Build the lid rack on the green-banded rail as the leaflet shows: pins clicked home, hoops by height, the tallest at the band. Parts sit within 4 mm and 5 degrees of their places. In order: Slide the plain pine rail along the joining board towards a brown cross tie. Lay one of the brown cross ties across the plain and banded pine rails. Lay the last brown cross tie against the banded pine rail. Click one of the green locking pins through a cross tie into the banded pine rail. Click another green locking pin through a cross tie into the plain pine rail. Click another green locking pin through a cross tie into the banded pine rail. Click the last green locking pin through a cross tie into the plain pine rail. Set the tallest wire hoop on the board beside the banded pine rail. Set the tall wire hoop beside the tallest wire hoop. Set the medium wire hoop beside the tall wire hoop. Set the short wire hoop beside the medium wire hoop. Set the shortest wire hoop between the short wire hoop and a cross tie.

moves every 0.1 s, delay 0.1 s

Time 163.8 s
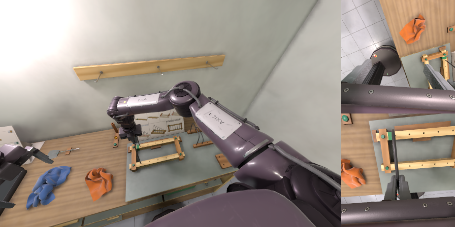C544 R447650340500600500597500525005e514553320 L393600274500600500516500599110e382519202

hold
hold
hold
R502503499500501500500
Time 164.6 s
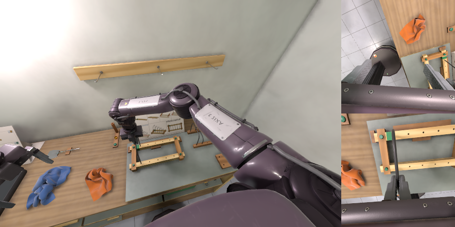C544 R448653340501600500597500524005e514555320 L393600274500600500516500599110e382519202

hold
hold
hold
R500503498
R497508498
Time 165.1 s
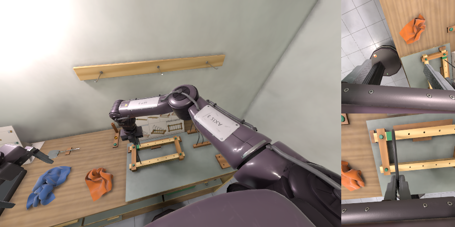C544 R448654340500600500597500524005e514556319 L393600274500600500516500599110e382519202

R495510497
R496508498
R499504498
R502501499500500500523
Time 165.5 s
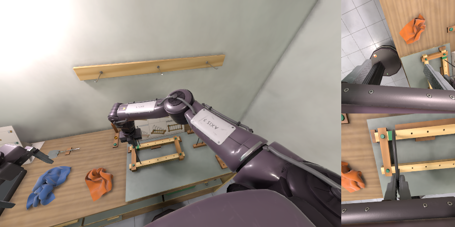C544 R446658339501600500597499524005e510559317 L393600274500600500516500599110e382519202

hold
hold
hold
hold
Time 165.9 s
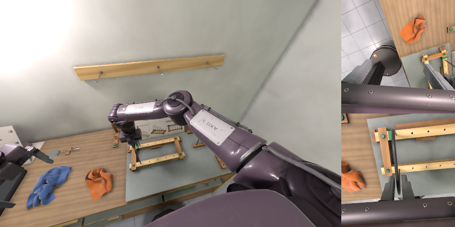C544 R445659340501600500597499524020e510559317 L393600274500600500516500599110e382519202

hold
hold
hold
R502499499
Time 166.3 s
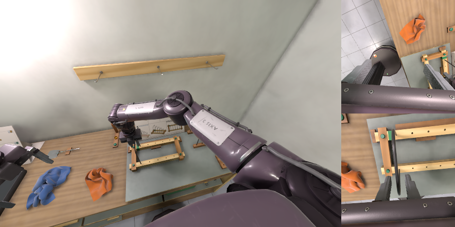C544 R445659339501600500597499524028e510559317 L393600274500600500516500599110e382519202

hold
hold
R502487499
R505475499
R518472504
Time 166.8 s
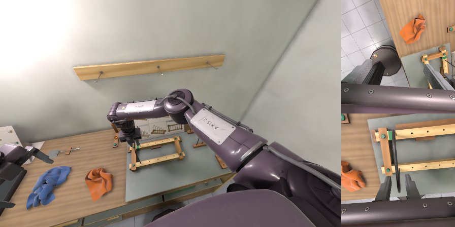C544 R445655339501600500597499524028e510558317 L393600274500600500516500599110e382519202

R535476510
R550485515
R558495518
R560499519e550493514
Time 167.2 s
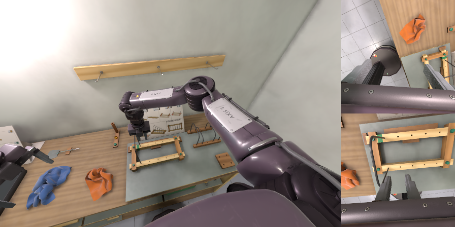C544 R462647345501600500597499524028e526551326 L393600274500600500516500599110e382519202

R560500518500500500500e549493509
R559499517e547494505
R559499517e545495501
R560500518e543495498
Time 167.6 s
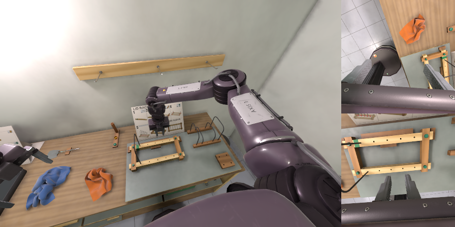C544 R487647354500600500597500524028e548548330 L392600274500600500516500599110e382519201

R560500518
R561499519
R561500518
R560499518500499500500e532498490
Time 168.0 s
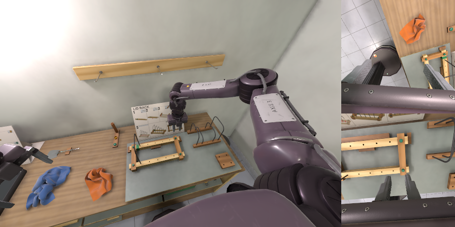C544 R513647362500600500597500524028e569546328 L392599274500600500516500599110e381519201

R559499518e529498489
R559499518e525499489
R559500518e520499490
R558499519
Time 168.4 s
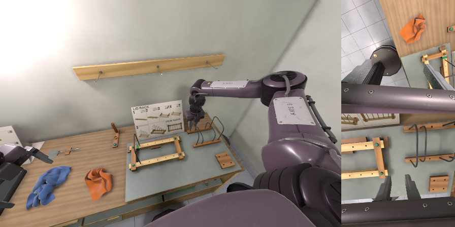C544 R539647371500600500597500525028e584545323 L392600274500600500516500599110e381519201

R559499518
R559499518e513509493
R559500518e507508496
R559500517
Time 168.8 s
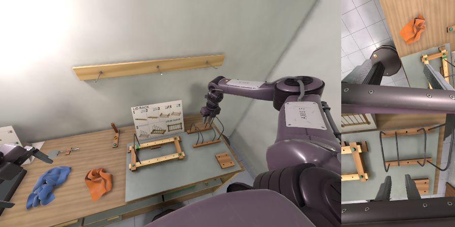C544 R565647380500600500597500525028e592547318 L392600274500600500516500599110e381519201

R558498518
R553498516
R545500514
R532501509
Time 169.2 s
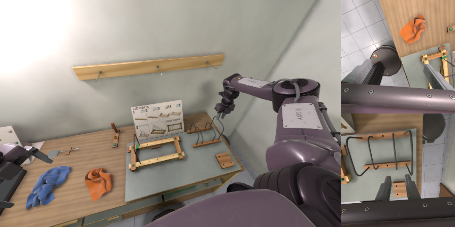C544 R589647388500600500597500525028e592549318 L392599274500600500516500599110e381519201

R518503505
R508502501
hold
hold
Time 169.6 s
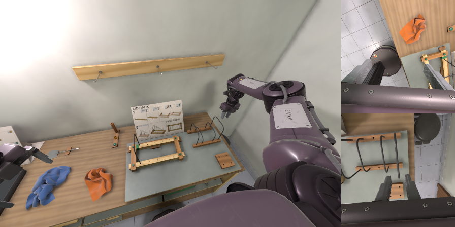C544 R596648391500600500597500525028e588552320 L392599274500600500516500599110e381519201

hold
hold
hold
R498499498
R497499497
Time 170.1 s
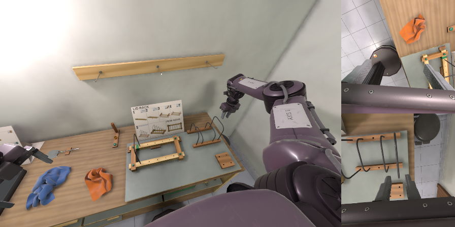C544 R596648391500600500597500525028e588552320 L392599274500600500516500599110e381519201

hold
hold
hold
R500501498 L500501498
R500507498e495512503 L500508498e500506503
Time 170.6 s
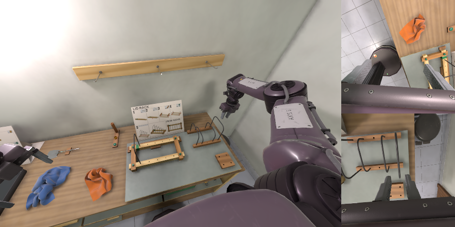C544 R596648391500600500597500525028e589552320 L392599274500600500516500599110e381519201

R499515498e496520502 L500516498e500514503
R500520498e496523502 L499521499e500519503
R499520499500499500500e496522502 L499521499e500519503
R499516498e497520502 L500517498e501518503
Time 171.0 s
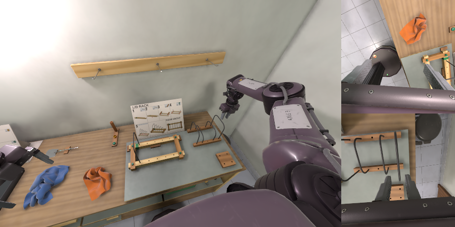C544 R596649391500600500597500524028e588553320 L392600274500600500516500599110e381520202

R499508498e497513502 L500509498e501511503
hold
hold
hold
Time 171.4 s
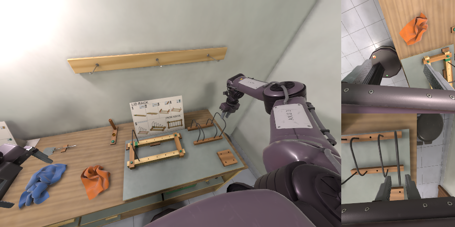C544 R596648391500600500597500525028e588552320 L392599274500600500516500599110e381519201

hold
R500500498
R501505499
R501510500
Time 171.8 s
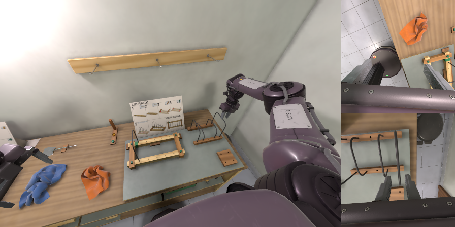C544 R596648391500600500597500525028e588553320 L392599274500600500516500599110e381519201

R500513499
R500513499
R500512498501501500500
R499510497501501500472
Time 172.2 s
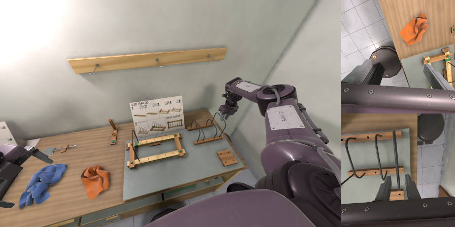C544 R596654392500600500597500525028e585556322 L392599274500600500516500599110e381519201

R500505498500500500500
hold
hold
hold
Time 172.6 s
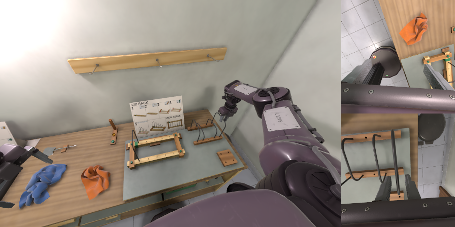C544 R596657392500600500597500525028e584558322 L392599274500600500516500599110e381519201

hold
hold
hold
R499497498
R499490498
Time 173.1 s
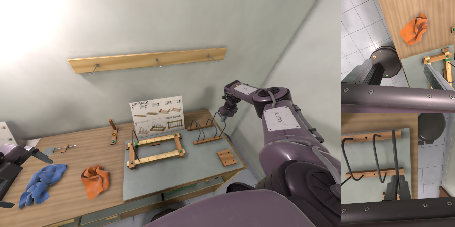C544 R596657391500600500597500525005e585558322 L392599274500600500516500599110e381519201

R500481498
R500471498
R500463498
R499452497
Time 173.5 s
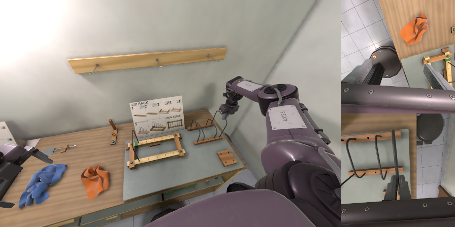C544 R596650391500600500597500525005e587554321 L392599274500600500516500599110e381519201

R498443497
R496439497
R491441495
R473457489e505476492
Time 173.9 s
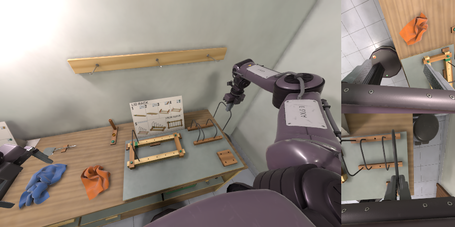C544 R596627391500600500597500525005e591544318 L392599274500600500516500599110e381519201

R455475483e509479488
R444488479e506487492
R441496478e501494497
R440499478e497497501
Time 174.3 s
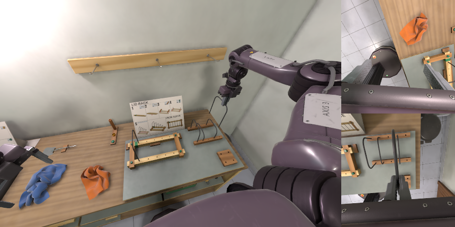C544 R579614385501600500597499525005e595535314 L392599274500600500516500599110e381519202

R441499479e492497505
R441500479e486492508
R442501479e481490510
R442503479e478493512
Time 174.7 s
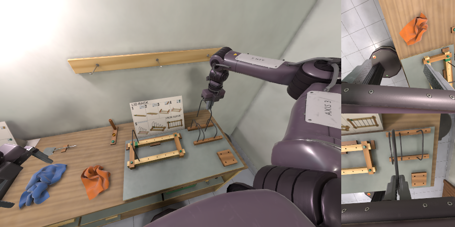C544 R553614376501600500597499525005e593533315 L392599274500600500516500599110e381519202

R442507478e475497514
R442511479e472500515
R444514480e468502516
R445517480e465504516
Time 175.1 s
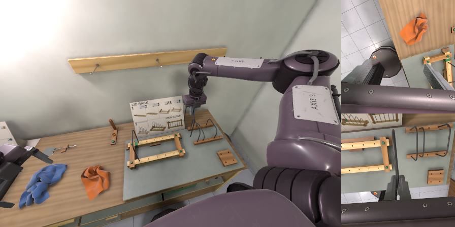C544 R528618367501600500597499525005e583531320 L392600274500600500516500599110e381519202

R446519480e462506515
R446520480e459510514
R446519480e456511512
R446519480e454511509
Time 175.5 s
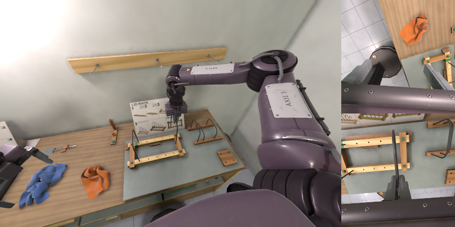C544 R504626358501600500597499525005e567534326 L392600274500600500516500599110e381519201

R447519481e451512506
R447520481e450517503
R448519481
R452518482
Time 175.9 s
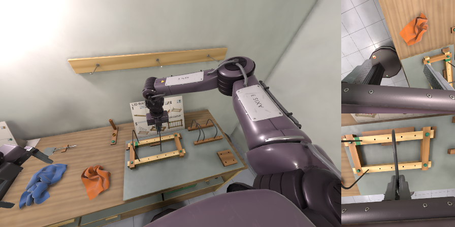C544 R480635350501600500597499525005e546539329 L392600274500600500516500599110e382519201

R459516485
R476516490
R491514495
R499508499
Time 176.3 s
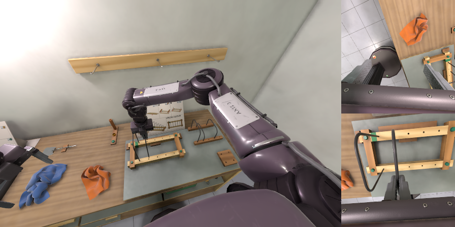C544 R463643343501600500597499525005e530546327 L393600274500600500516500599110e382519202

R502502500
hold
hold
hold
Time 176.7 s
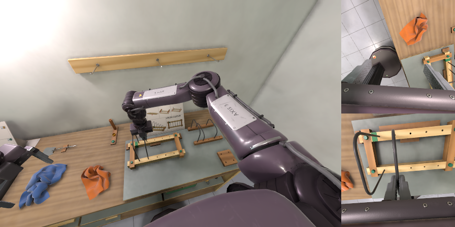C544 R461646343500600500597500525005e528548326 L393600274500600500516500599110e382519201

hold
R503499500
hold
R503499500
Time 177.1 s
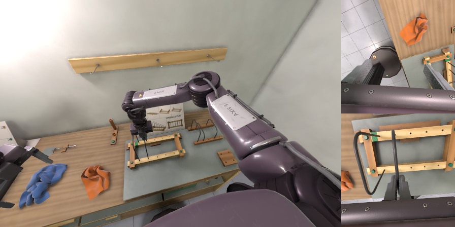C544 R462646343500600500597500525005e529548326 L393600274500600500516500599110e382519202

hold
hold
R501503499501501500500
R501508500
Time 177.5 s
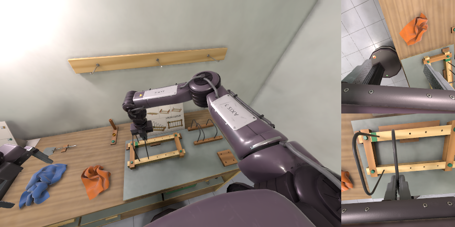C544 R462646343500600500597500525005e529548326 L393600274500600500516500599110e382519201

R502510500500501500500
R502508499
R501504499
hold
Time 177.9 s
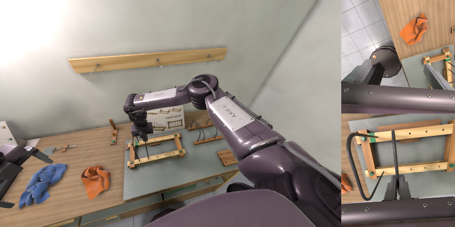C544 R462650344501600500597499523005e528550326 L393600274500600500516500599110e382519202

hold
R499503498
R497508498
R497510498
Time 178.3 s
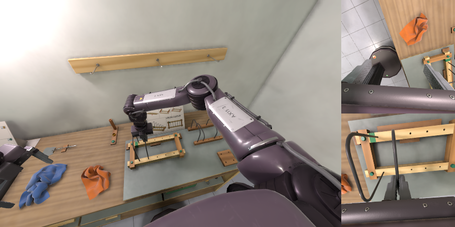C544 R462651343501600500597499523005e527551326 L393600274500600500516500599110e382519202

R497508499500500501500
R499504499
R501501499500500501523
hold
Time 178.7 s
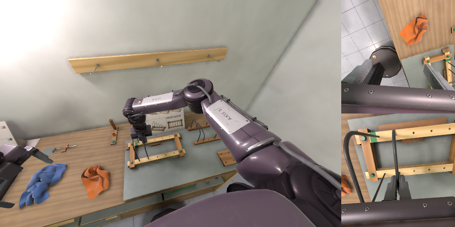C544 R460655343500600500597500523005e525554325 L393600274500600500516500599110e382519201

R502500499500500500500
hold
hold
hold
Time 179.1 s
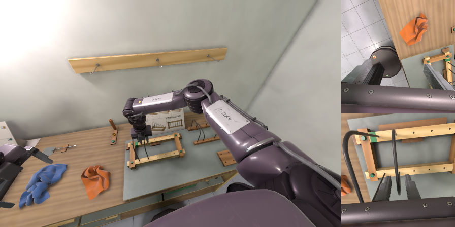C544 R460655343500600500597500523028e525554325 L393600274500600500516500599110e382519202

hold
hold
R501487499e497491501
R504476500
R521476507
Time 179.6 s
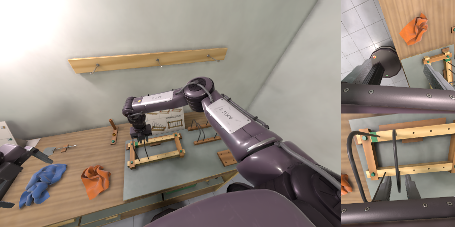C544 R460651343500600500597500523028e525552325 L393600274500600500516500599110e382519201

R540482513
R552489519e543490509
R558496521e545493506
R559500522e543495503
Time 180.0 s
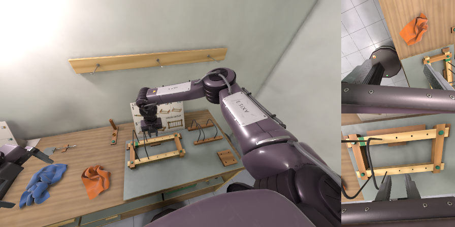C544 R477645350500600500597500523028e540547329 L393600274500600500516500599110e382519202

R558500521e541496500
R557499521e540496497
R558500520500499500500e537498495
R558499521e535497493
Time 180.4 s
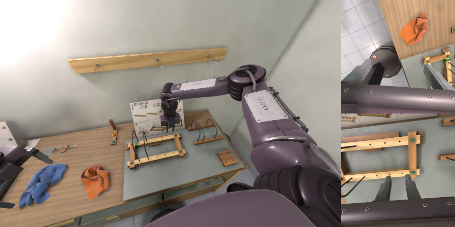C544 R502645360500600500597500524028e560544329 L392600274500600500516500599110e381519201

R559499522e531498492
R560500522e529500491
R559499521e526504491
R557499521e524507491
